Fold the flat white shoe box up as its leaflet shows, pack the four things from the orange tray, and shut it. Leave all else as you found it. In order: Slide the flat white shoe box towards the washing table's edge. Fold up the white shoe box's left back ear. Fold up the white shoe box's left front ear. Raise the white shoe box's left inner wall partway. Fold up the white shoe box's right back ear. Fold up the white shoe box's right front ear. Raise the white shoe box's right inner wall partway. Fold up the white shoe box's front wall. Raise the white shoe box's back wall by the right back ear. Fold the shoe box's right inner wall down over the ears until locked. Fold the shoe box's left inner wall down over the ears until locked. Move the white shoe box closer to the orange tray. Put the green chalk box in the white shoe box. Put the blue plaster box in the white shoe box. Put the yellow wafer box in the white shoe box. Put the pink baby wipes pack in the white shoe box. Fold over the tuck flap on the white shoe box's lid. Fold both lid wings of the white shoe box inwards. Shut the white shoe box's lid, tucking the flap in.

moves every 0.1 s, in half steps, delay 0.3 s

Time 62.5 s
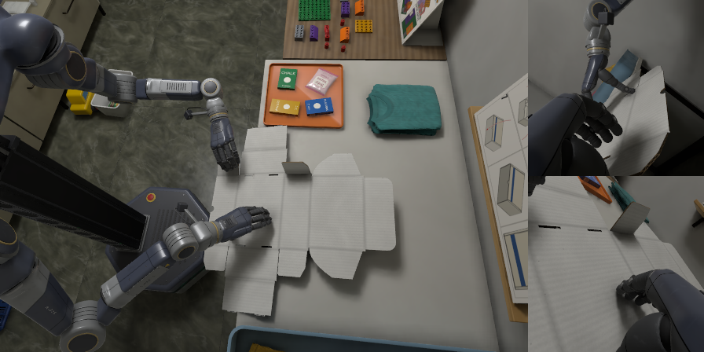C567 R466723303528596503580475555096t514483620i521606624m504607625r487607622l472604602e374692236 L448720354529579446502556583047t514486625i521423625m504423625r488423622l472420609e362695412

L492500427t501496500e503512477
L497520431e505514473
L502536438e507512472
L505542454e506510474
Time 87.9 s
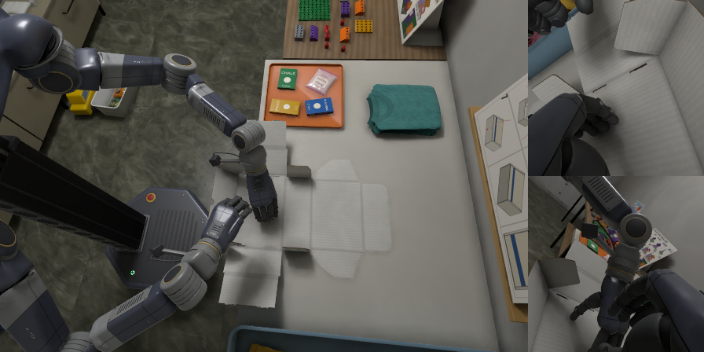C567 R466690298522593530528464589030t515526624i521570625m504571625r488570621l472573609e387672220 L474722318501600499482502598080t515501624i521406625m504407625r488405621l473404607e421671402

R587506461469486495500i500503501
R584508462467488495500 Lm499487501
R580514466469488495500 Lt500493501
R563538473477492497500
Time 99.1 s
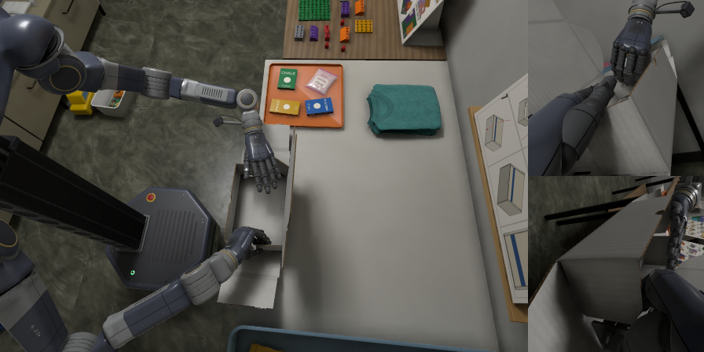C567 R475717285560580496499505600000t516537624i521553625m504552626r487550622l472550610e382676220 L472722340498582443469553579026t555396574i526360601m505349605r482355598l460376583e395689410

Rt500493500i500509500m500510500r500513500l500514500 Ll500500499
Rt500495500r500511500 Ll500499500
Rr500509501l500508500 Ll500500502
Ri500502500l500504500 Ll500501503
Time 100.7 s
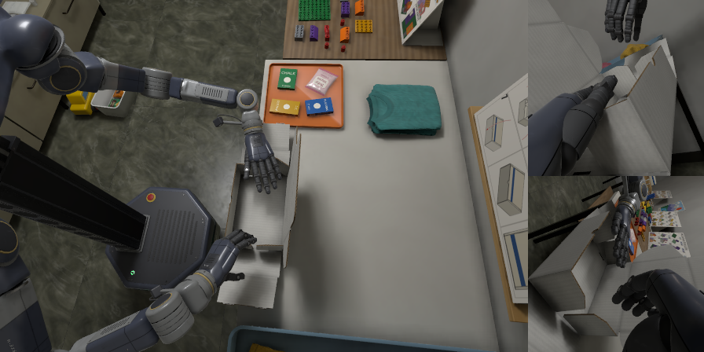C567 R465693271548587509514483598070t515504625i521589626m504589625r487589622l472591609e372672212 L472722340498582443469553579027t556396574i527360601m505349605r482355598l460377585e395689410

R475490438529516519500e462510501
R474490440529516519500e466508501 Ll501500501
R474492440529518519500e468508502
R473498442529518519500e469508504
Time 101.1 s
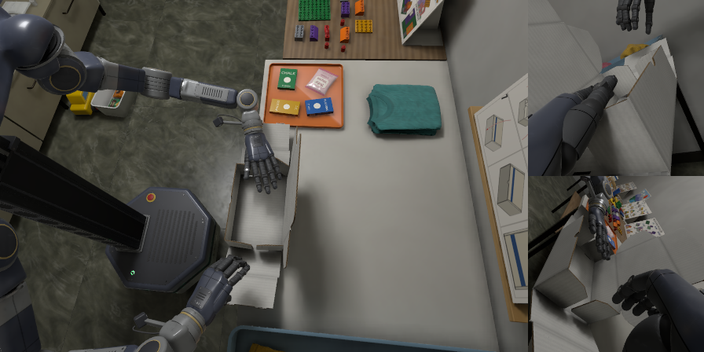C567 R459691258538590523529465589070t515504625i521589626m504589625r487589622l472591608e362674212 L472722340498582443469553579027t556396574i526360601m505349605r482355598l460378585e395689410

R470506444528518516500e466514510 Ll500500499
R460528446526520506500e447534529 Ll499500500
R450552448521526497500e429552552
R443572453517528493500e424562576
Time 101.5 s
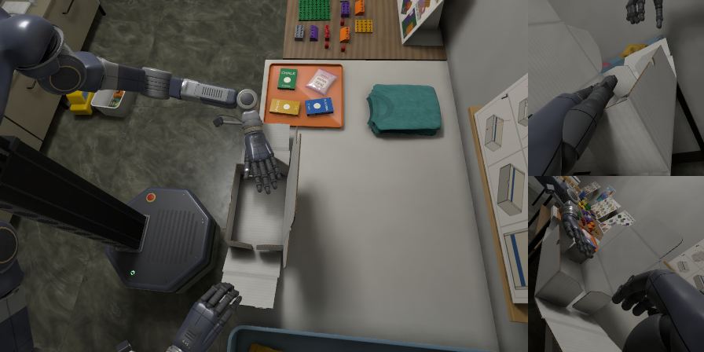C567 R452690245531587538546451574070t515504625i521589626m504589625r487589622l472591608e354677213 L472722340498582443469553579027t556396574i526360601m505349605r482355598l461377586e395689410

R446574464512526490500e438556583 Ll500499498
R469546482506516492500
hold
hold
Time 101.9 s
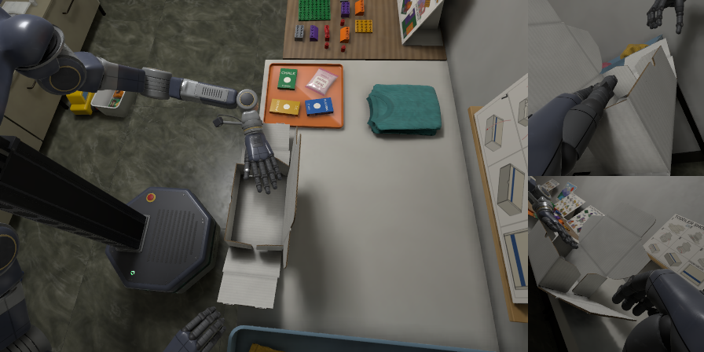C567 R441704235543579543556439556070t515504625i521589626m504589625r487589622l472591608e339689229 L472722340498582443469553579027t555396574i526360601m505349605r482355598l460377586e395689410

hold
Ll499498496
Ll499498496
R498498504 Ll499498495
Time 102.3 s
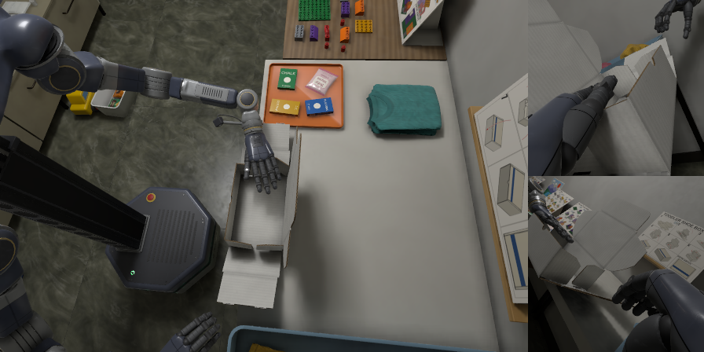C567 R440706234545578542557438554070t515504625i521589626m504589625r487589622l472591608e338690231 L472722340498582443469553579027t555396574i526360601m505349605r482355598l461379588e395688410

R497496505 Ll499497494
Ll499497494
Ll499499496
Lt500501500l500499497
hold
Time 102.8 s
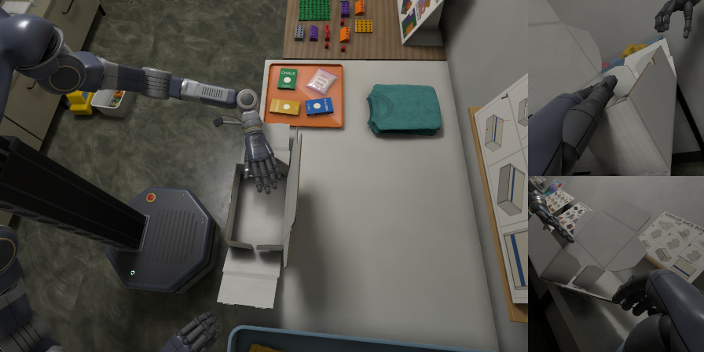C567 R440705235545579542557438555070t515504625i521589626m504589625r487589622l472591608e338690231 L472722340498582443469553579027t555396574i526360601m505349605r482355598l460377583e395688410

R502518505 Ll500499500
R505558516 Lt502502501l500500501
R516568535498498499500 Lt504502501l500501502
R533536555496498496500e516514517 Lt505503501l500501502
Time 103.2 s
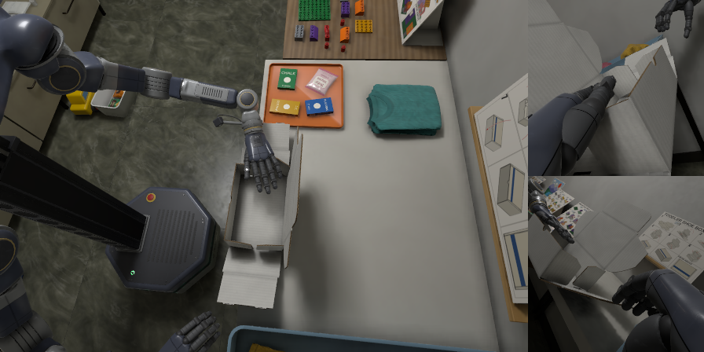C567 R440706235545579542557438555070t515504625i521589626m504589625r487589622l472591608e338691232 L472722340498582443469553579027t554396574i526360601m505349605r482355598l460375579e395688410

R549498563491492491500 Ll500501502
R559468556487482487500 Lt504502501l500501502
R562456551484476483500 Lt497499501l500501502
R564452550484476478500 Lt497499501l500501502
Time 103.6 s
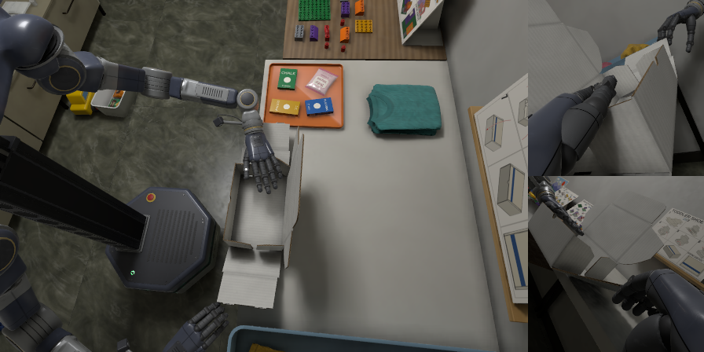C567 R446716243546578542554438557070t515504625i521589626m504589625r487589622l472591608e342694235 L472722340497582443469553579028t557397574i526360601m505349605r482355598l460376581e395688410

R565454557484478474500e565478468 Lt496499501l501501502
R565456566483482471500e562482480 Lt502501501l501501502
R562464569486486470500e556490495 Lt502501501l501501502
R553476572489490472500e550498507 Ll500501502
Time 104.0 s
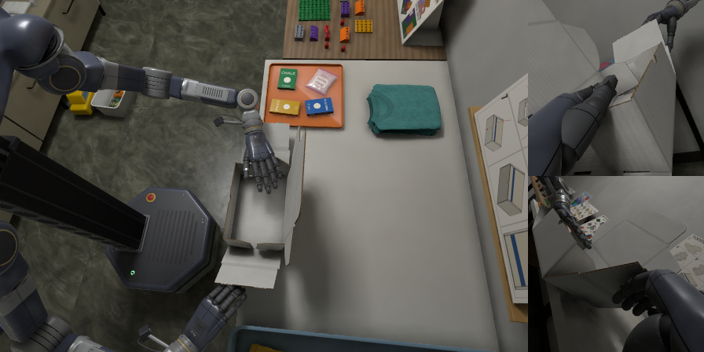C567 R460707255549577541534440572070t515504625i521589626m504589625r487589622l472591608e356689226 L472722340497582443469553579027t555396574i526360601m505349605r482355598l460377584e395688410

R545490572492494476500e539506515
R533500573494496481500
R524508573489500486500t500502500i500501500m500499500r500499500l500499500
R515514572480504490500t500508500i500498500m500497500
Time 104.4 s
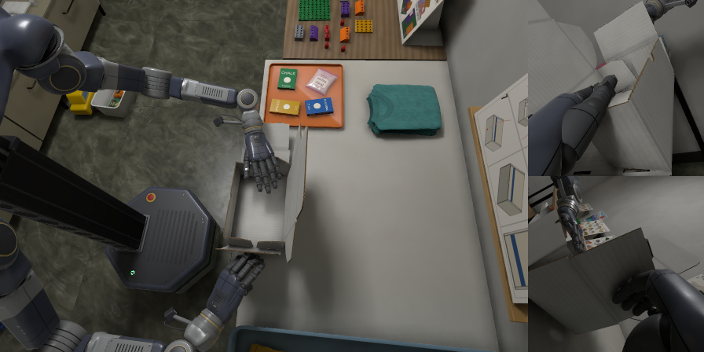C567 R473700270560570539514443581070t515504625i521588626m504589625r487589622l472591608e367688227 L472722340498582443469553579027t556396574i526360601m505349605r482355598l460378586e395689410

R508520573470502496500t501517499i501498500m500494499r500497500l500497501e520490496 Lt501501501
R506520559464502500500t501521498i501494499m500493499e529474479
R503520538462502501500t500498500i501502500m500498500r500497500l500497500e535466471 Lt501501501l500499499
R501522521462500503500i502505500
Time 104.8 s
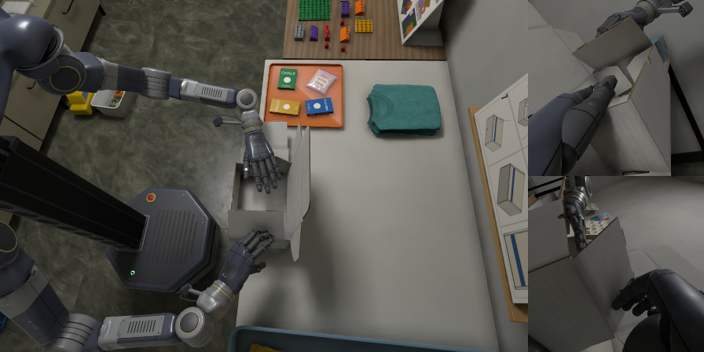C567 R478701284567568531510451586062t515509625i519583626m504587625r487589622l472590609e372689229 L472722340499582443469554579027t555396574i526360601m505349605r482355598l460378586e395689410

R499526515462500505500t500488501i502507501 Ll500499499
R500530509462500505500t500494500i502504500
R501530503469500504500t500503500i501499500r500496500l500497500 Ll500499499
R501528498481500502500t501510499i500494500m500498500r500493500l500494500
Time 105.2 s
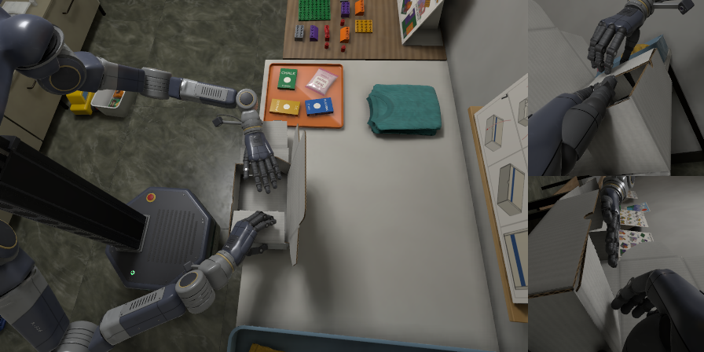C567 R479706291566574510511477597057t515512624i520584625m504584625r487586622l472587609e380681223 L472722340498582443469554579027t555396574i526360601m505349605r482355598l460377585e395689410

R498528495488500501500
R499528493491500500500t500507500m500498500l500497500
R499524493t500505500i501495500m500497500r500497500l500497500
R499512493497500501500t500504500m500497500r500497500l500497500
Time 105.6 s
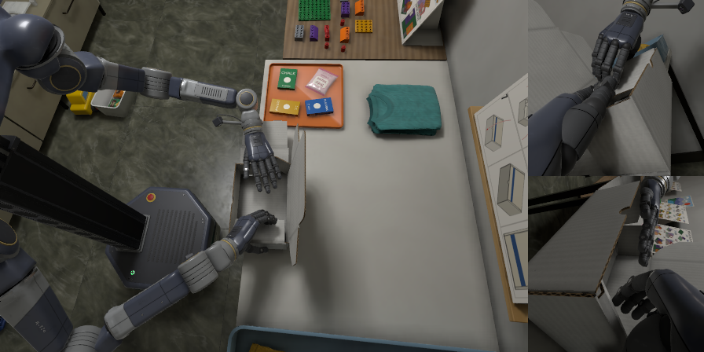C567 R479712291564576496511496599053t515515624i521583625m504583625r487581622l472582609e383679223 L472722340498582443469554579027t555396574i526359601m505349605r482355598l460376584e395689410

R499504493t500504500i501495500m500496500r500497500l500497500
R499502493t500504500i500495500m500497500r500497500l500497500 Ll499501499
R499502493i500494500m500497500r500497500l500497500 Lt501501500
R499500493t500503499i500493499m500497499r500497500l500497500 Ll500501500
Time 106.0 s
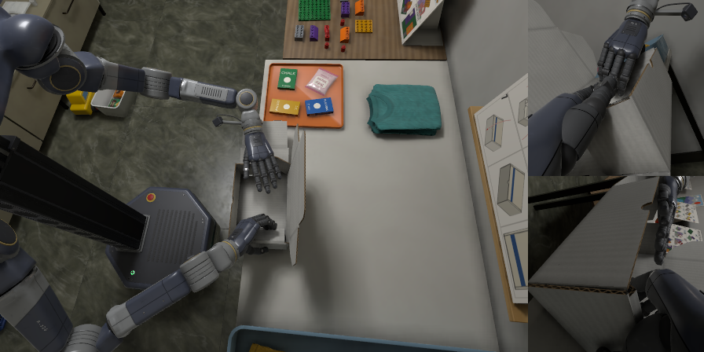C567 R479715289564576493511500599044t515521624i521580625m504580625r488576622l472578609e383679223 L472722340498582443469554578027t555396574i526359601m505349605r482355598l460376584e395689410

R499500493i500492499r500497500l500497500 Ll500500498
R500498491t500503499m500498500 Lt502501501l500499497
R500498491 Lt502501501l499498495
R500498491 Lt500500501l499497494
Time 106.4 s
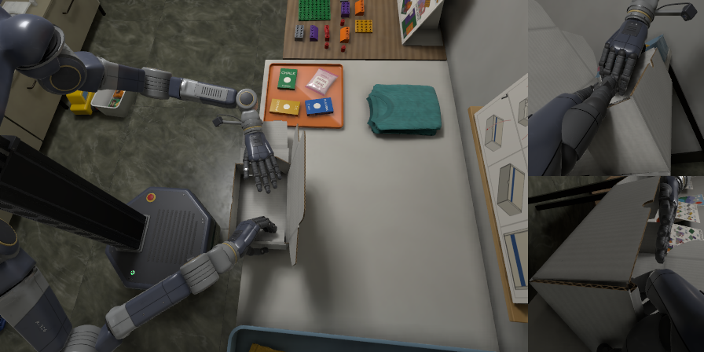C567 R479716289564577493511500599039t515524624i521579625m504576625r488573622l472575609e382679223 L472722340498582443469554578027t555396574i526359601m505349605r482355598l460379587e395689410

R500498491 Lt499500500l499497494
R503496490 Lt498500500l500498495
R503496490 Lt498500500l500499496
R501498489 Lt500500501l500499498
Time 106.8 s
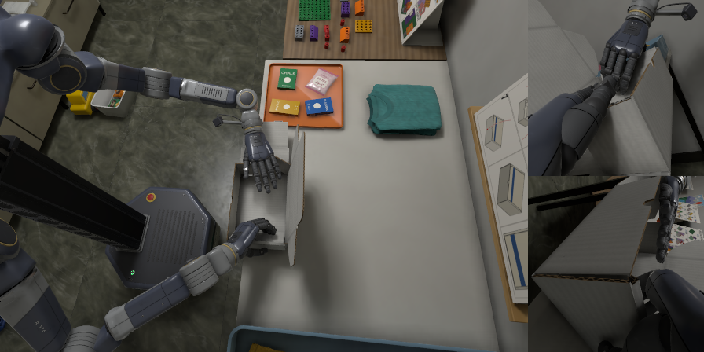C567 R479716288564577493511500599036t515526623i521579625m504575625r488572622l472573609e382679223 L472722340498582443469553579027t555396574i526359601m505349605r482355598l459377583e395689410

R501498489 Ll500499500
Lt502501501
Lt498500501l501501502
R500500500500500500500 L500500500500500500500l501501502
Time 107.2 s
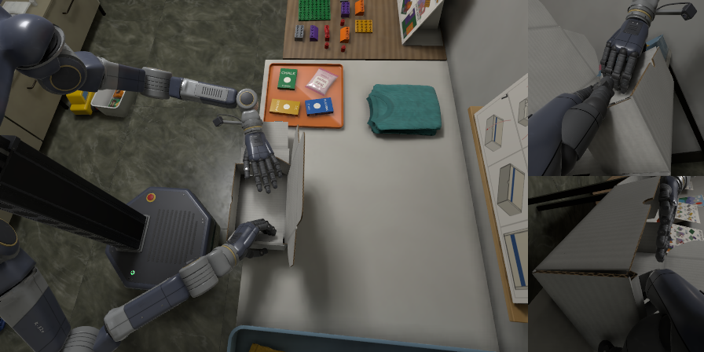C567 R478716287564577493510500599036t515526623i521580625m504575625r488572622l472573609e381679222 L472722340498582443469553579026t553395573i526359600m505349605r482355598l459375579e395689410

Ll501501502
Rt500502500i500493500m500498500r500498500l500499500 Ll500501503
Rt500504500l500498500
Rt500505500i500493500m500498500 Ll500501502
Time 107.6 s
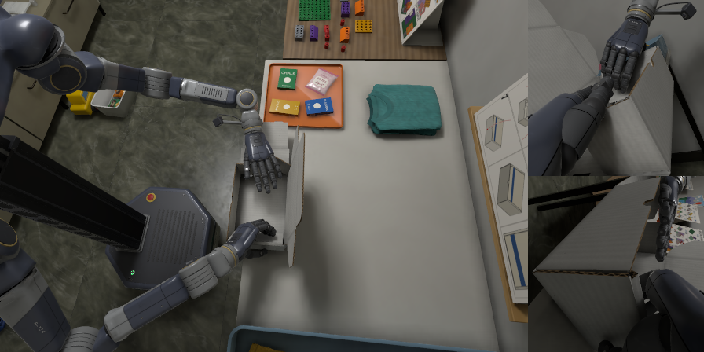C567 R479716287564577494510500599035t515526623i521577625m504575625r488572622l472573609e381679222 L472721340498583444469553579026t552395574i526359600m505349605r482355598l460375581e395689410

Rt500507499i500492499m500497500r500498500l500498500 Ll500501502
R500500496t501508498i500490498m500497499l500498500 Lm500497496l500501502
R503498490t501509498i500489498m500496499r500498500l500498500 Ll500502502
R503498490498502499500t501510497i500489498l500498500 Ll500501501
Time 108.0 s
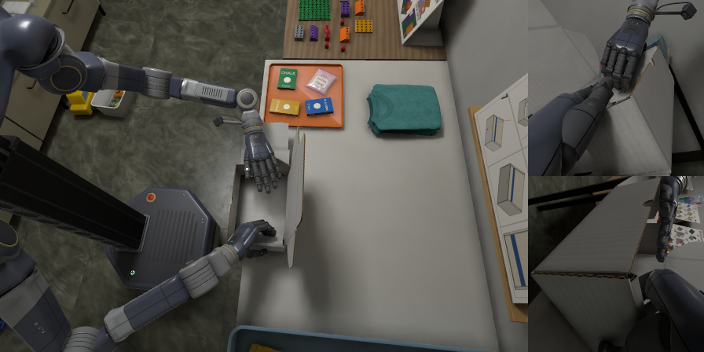C567 R479716287564577494510500599032t515527624i521576626m504573625r488570622l472572609e381679222 L472721340498583444469553579026t552395574i526359600m505349605r482355598l460376584e395689410

R500498491
Rt501510497i499488498m500496499r500499500
R499496497t501510497l500499500
R499496497t501511497i499487498
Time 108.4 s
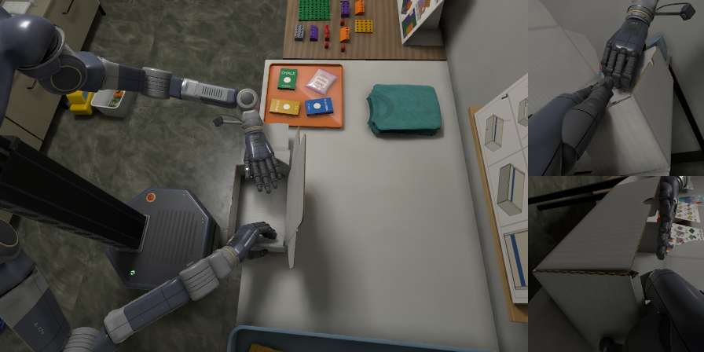C567 R479716285564577493511500599027t516531623i521574625m504571625r488568622l472569609e381679222 L472721340498582443469553579026t552395574i526359600m505349605r482355598l460378586e395689410

Rt501513496i500487497m500496499r500499500
R499498497t502514496i500486497m500495499l500499500
R499496497t502515496
Rt502516495i499485497m500494499r500499500
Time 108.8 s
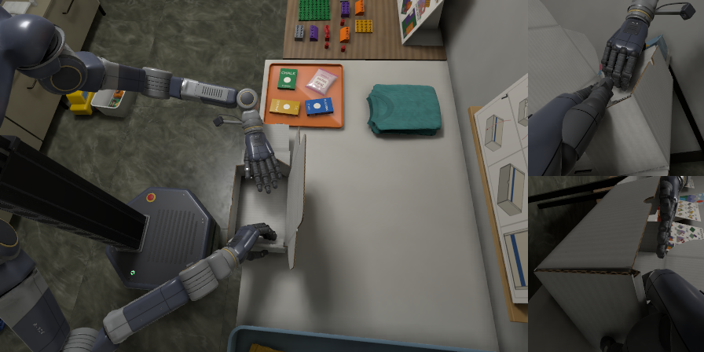C567 R479715285564577493511500599025t515532622i521573626m504570624r488567622l472568609e381679222 L472721340498582443469553579026t552395574i526359600m505349605r482355598l460377585e395689410

R499498497t502517494i499484496l500499500
Rt502518494i499483496m500493498r500498500l500498500
Rt503519493i499482496m500492498 Li500497496
hold
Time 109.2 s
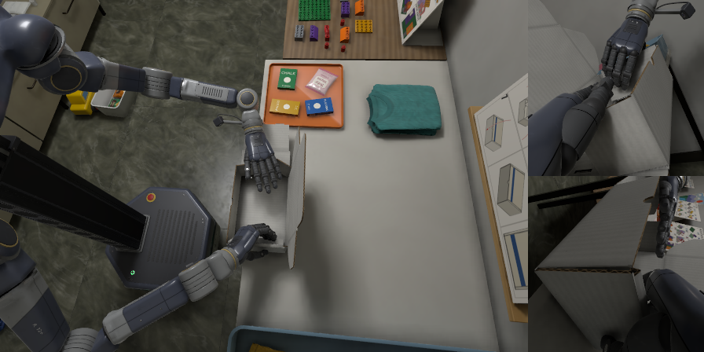C567 R479715285564577493511500599023t515533623i521572626m504569625r488566622l472568609e381679222 L472721340498582443469553579026t552395574i526359600m505349605r482355598l460377585e395689410

Rt503521492i500481495m500491498r500495498
Rt503523491i500480494m500491497l500499500
Rt504524490m500491497
Rt504526489i499479494m500491497l500499500
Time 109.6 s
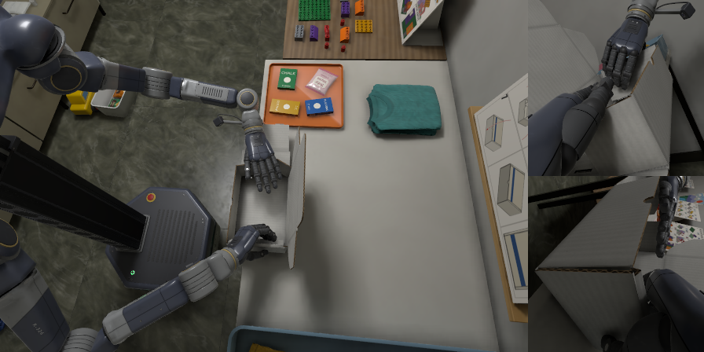C567 R479715285564577493511500599021t515533623i521571626m504568625r488565622l472566609e381679222 L472721340498582443469553579026t552395574i526359600m505349605r482355598l460377585e395689410

R498498499
Rt504527489i499479494m500490497 Ll499500500
hold
hold
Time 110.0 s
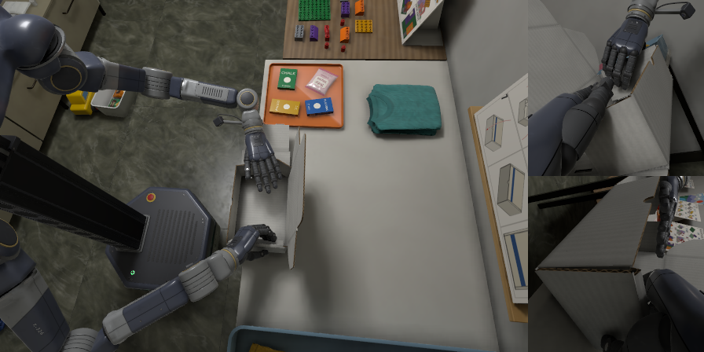C567 R479715285564577492511501599020t515534623i521570626m504567625r487564621l472565609e381679222 L472721340498582443469553579026t552395574i526359600m505349605r482355598l460377585e395689410

R498498499
hold
R500496500 Ll501500500
hold
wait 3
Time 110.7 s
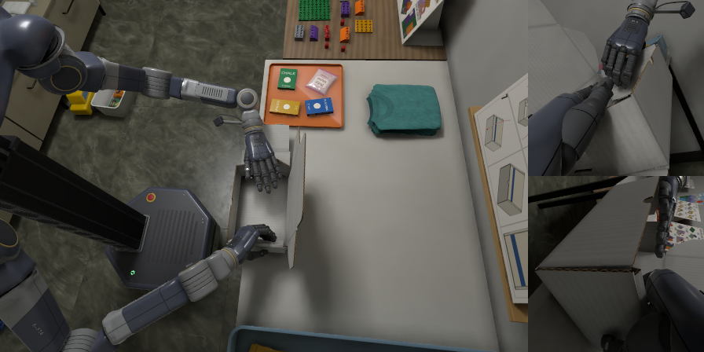C567 R479714285564577492511501599020t515534623i522570626m504567625r487564621l472565609e381678222 L472721340498582443469553579026t552395574i526359600m505349605r482355598l460377585e395689410

hold
hold
R498498499
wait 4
Rt504527488i498478493m501490496r501498500 Ll499500499
hold
hold
hold
R498496499i500479493r500496499 Ll501500501
hold
hold
R501498498
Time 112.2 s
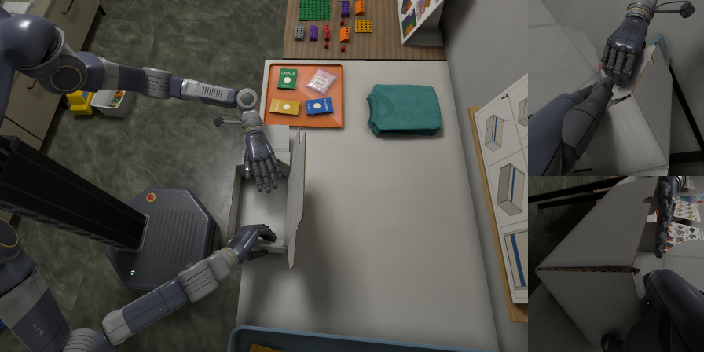C567 R479714285564577493511501599020t515534623i520570625m504567625r488564622l472565609e381678221 L472721340498582443469553579026t552395574i526359600m505349605r482355598l460377584e395689410

hold
hold
hold
hold
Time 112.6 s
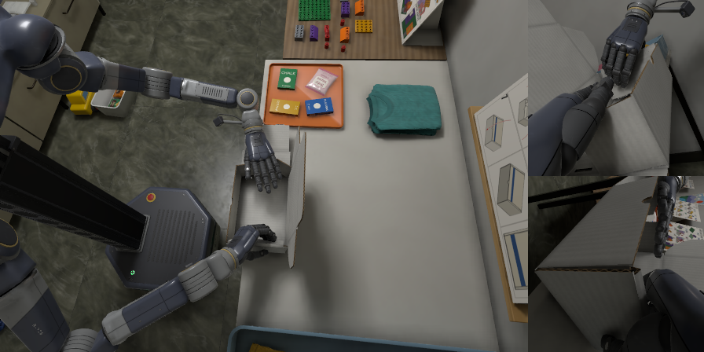C567 R479714284564577492511501599019t515534623i520569625m504567625r488564622l472565609e381678221 L472721340498582443469553579027t552395574i526358600m505349605r482355598l460377585e395689410

hold
R498498499
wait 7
R500498500
R500496500
hold
hold
R498498499 L496502498
Lt499500501
hold
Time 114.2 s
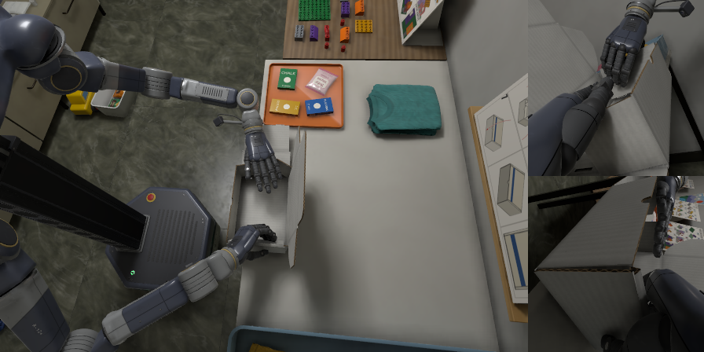C567 R479713285564577492511501599019t515534623i520569625m504567625r488564622l472565609e381678221 L472721340498582443469553579027t552395574i526358600m505348605r482355598l460377585e395689410

hold
hold
Lt500501500
hold
